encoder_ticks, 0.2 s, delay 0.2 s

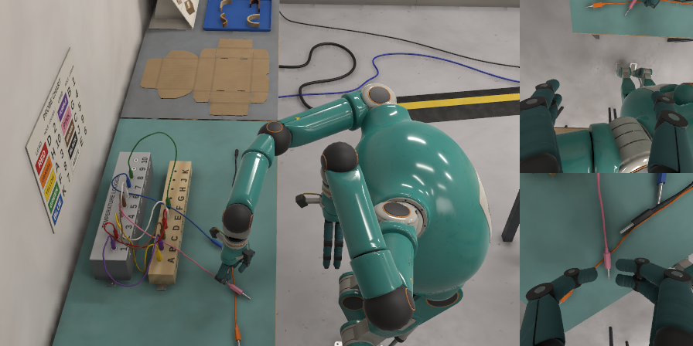R joints 118 1 -76 57 86 -91 -155, 458 194 76, 8 -6 -100, -57 -82 1, 22, tips 0 -20 129, 12 20 131, -12 19 131. L joints 117 107 -34 132 -33 115 -18, 224 291 350, 0 0 -100, 0 -100 0, 126, tips 0 75 145, 12 -74 147, -12 -74 147. Torso joints 413. Base. Camera 344 1255 1449, 3 -73 -69, -100 -4 0
3390,2062,1184,2696,3028,1015,284,22,0,-20,129,12,20,131,-12,19,131,3380,3262,1656,3550,1672,3359,1848,126,0,75,145,12,-74,147,-12,-74,147,413,0,0,2048

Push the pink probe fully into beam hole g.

3355,2037,1146,2691,2982,1046,287,22,0,-21,130,12,20,130,-12,19,130,3381,3262,1656,3550,1672,3358,1848,126,0,75,145,12,-74,147,-12,-74,147,413,0,0,2048
